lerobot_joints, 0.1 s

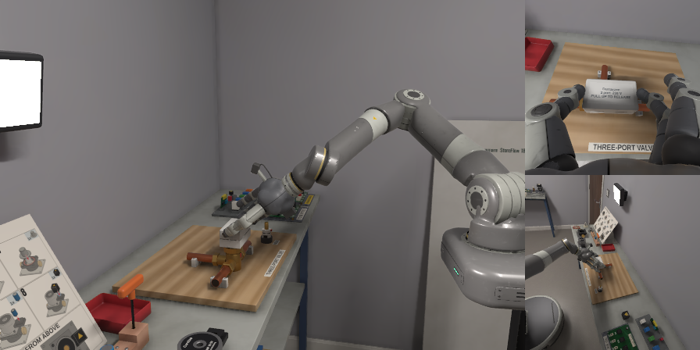R joints 67 61 86 127 72 -67 15, 692 -46 1008, 79 -11 -60, -10 -99 5, 90, tips 0 -60 176, 30 94 176, 0 53 178, -30 96 176. Torso joints 724. Base. Camera 443 1036 1379, 16 -96 -21, -99 -16 -1
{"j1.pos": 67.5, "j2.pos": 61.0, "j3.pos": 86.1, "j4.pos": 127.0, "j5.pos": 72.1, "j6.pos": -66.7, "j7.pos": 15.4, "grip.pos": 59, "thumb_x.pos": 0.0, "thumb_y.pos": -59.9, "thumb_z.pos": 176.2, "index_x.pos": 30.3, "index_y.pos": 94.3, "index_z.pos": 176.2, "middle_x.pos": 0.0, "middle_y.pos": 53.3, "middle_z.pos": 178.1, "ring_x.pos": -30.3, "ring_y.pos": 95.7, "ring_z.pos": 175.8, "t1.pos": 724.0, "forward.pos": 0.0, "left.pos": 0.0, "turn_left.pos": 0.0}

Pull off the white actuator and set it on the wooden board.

{"j1.pos": 68.6, "j2.pos": 60.2, "j3.pos": 88.1, "j4.pos": 125.6, "j5.pos": 74.8, "j6.pos": -65.6, "j7.pos": 12.3, "grip.pos": 49, "thumb_x.pos": 0.0, "thumb_y.pos": -27.0, "thumb_z.pos": 172.2, "index_x.pos": 30.3, "index_y.pos": 94.0, "index_z.pos": 176.3, "middle_x.pos": 0.0, "middle_y.pos": 1.0, "middle_z.pos": 163.9, "ring_x.pos": -30.3, "ring_y.pos": 95.4, "ring_z.pos": 176.0, "t1.pos": 724.7, "forward.pos": 0.0, "left.pos": 0.0, "turn_left.pos": 0.0}
